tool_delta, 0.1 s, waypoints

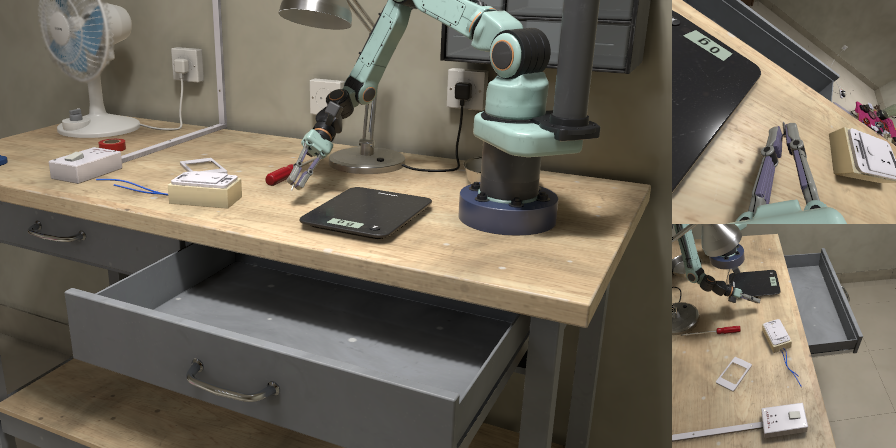R -72 413 1364, -39 54 -75, -78 -62 -4, 6. Camera 617, 0 35 94, 100 0 0

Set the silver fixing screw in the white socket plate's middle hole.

R507515497496461466494
